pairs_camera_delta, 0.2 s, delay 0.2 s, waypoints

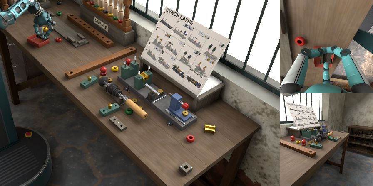R -566 -335 1943, -7 77 63, -90 22 -37, 28, tips 0 -6 149, 6 3 150, -46 27 152. Base. Camera 1093, 7 -77 -64

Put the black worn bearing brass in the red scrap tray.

position x=+2 y=+0 z=-2 rotation rx=+0.2 ry=+0.1 rz=+0.2 grip=-15 thumb thumb_x=+0 thumb_y=+17 thumb_z=-12 index index_x=-26 index_y=-15 index_z=-22 middle middle_x=+37 middle_y=-22 middle_z=-12 | base forward=-58 left=+0 turn_left=-1.1
